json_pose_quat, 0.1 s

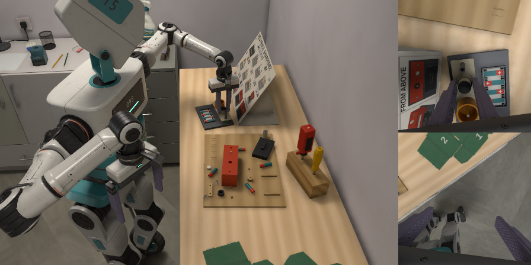R 330 -310 301, 0 0 -100, -36 -93 0, 128. L 329 480 57, 0 0 -100, -80 -60 0, 32. Base. Camera 722 -875 1094, -27 72 -64, 94 34 -3
{"right": {"position": [0.330, -0.310, 0.301], "rotation": [0.000, 0.983, -0.184, 0.001], "gripper": 0.128}, "left": {"position": [0.329, 0.480, 0.057], "rotation": [0.002, -0.894, 0.449, 0.001], "gripper": 0.032}, "base": [0.000, 0.000, 0.000]}

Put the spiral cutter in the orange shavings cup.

{"left": {"position": [0.329, 0.473, 0.074], "rotation": [0.002, -0.893, 0.449, 0.000]}}
